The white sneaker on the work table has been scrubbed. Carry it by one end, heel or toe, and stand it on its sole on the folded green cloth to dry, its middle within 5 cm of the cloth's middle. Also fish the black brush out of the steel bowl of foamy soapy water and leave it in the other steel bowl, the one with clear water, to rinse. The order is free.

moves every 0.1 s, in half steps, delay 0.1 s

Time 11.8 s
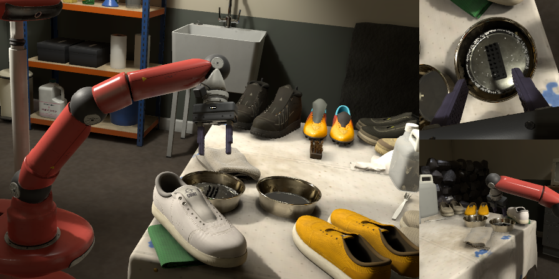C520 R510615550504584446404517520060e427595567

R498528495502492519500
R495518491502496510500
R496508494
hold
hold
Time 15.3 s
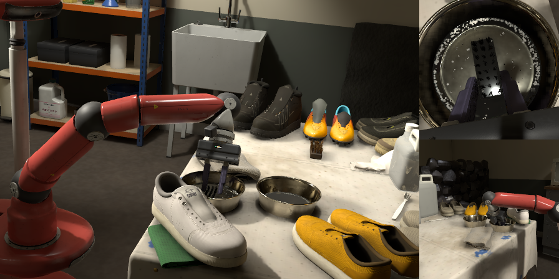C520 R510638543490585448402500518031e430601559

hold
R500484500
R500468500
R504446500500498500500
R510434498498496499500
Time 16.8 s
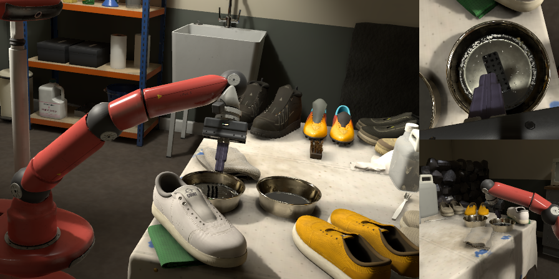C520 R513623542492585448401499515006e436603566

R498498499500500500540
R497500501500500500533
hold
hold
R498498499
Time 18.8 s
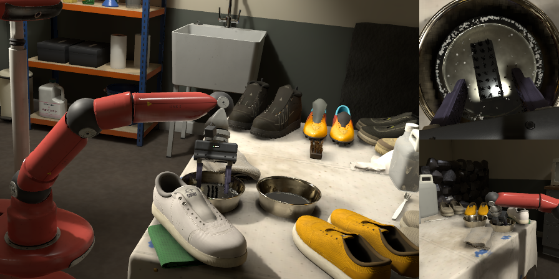C520 R510638543499585447400500501060e425599556

R497498501500500500460
R497498501500500500460
R498498499500500500460
R498498499500500500461
hold
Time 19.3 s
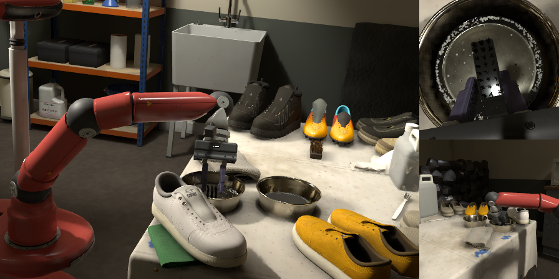C520 R510638543499585447400500501031e425599556

hold
hold
hold
R500484500
R500466500
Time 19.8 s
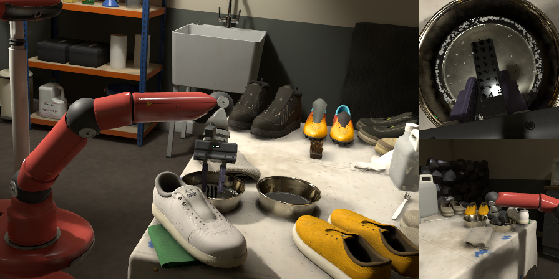C520 R510638543499585447400500501031e425599557

R504446500501498498500
R508434497
R512438497498496499500
R512454497497496501500
R507476499
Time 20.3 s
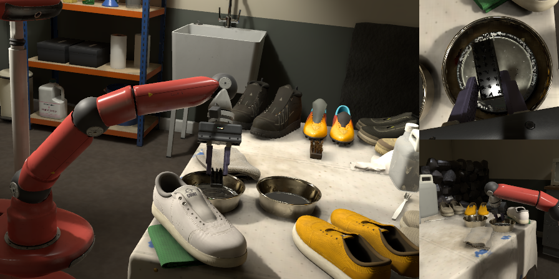C520 R512624543501585447400500499031e428599561

R501490498500498500500
hold
hold
hold
hold
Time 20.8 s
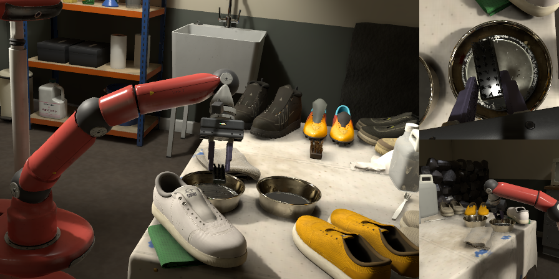C520 R513622543501585447400500498031e430599562

hold
hold
hold
hold
hold
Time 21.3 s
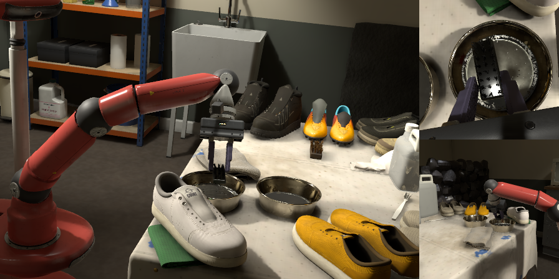C520 R513623543501585447400500498031e430599562

hold
hold
R507498499498496499500
R516498499498488499500
R528498498498480499500
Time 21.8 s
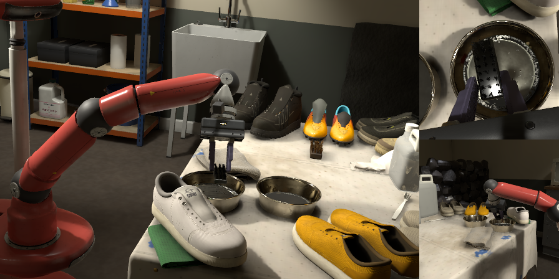C520 R514622543502585447400500496031e430600562

R535498497498474499500
R544498497496468498500
R551498496496462498500
R554498495495460497500
R555498496495460497500
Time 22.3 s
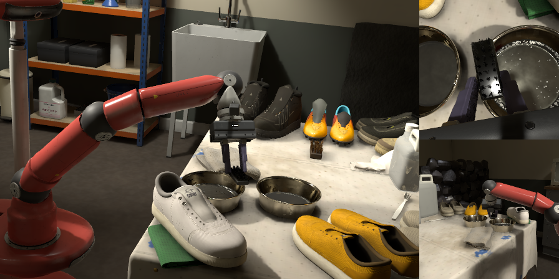C520 R526622542517583448405500469031e433602562

R555496498495460497500
R555498498496460498500
R555496498497460496500
R555500498497460496500
R554504499497460496500
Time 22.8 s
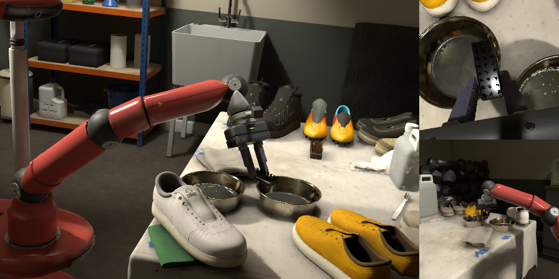C520 R540622541537581455422500437031e437606561

R554514499499462497500
R549530499502466501500
R543546499505470504500
R530554499504478506500
R517552497504488506500
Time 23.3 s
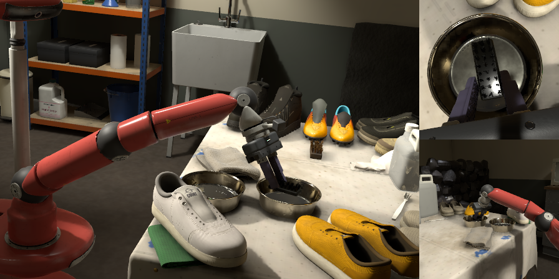C520 R553630541548582469445500416031e444614560

R507540499505494504500
R503528499505498504500
R498514499
hold
R497498501500500500500
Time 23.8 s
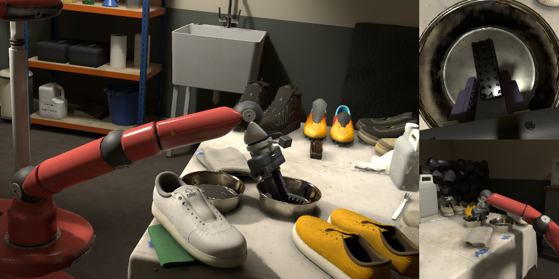C520 R555638541546585473449500414031e447619558

hold
hold
hold
hold
R498498499500500500521
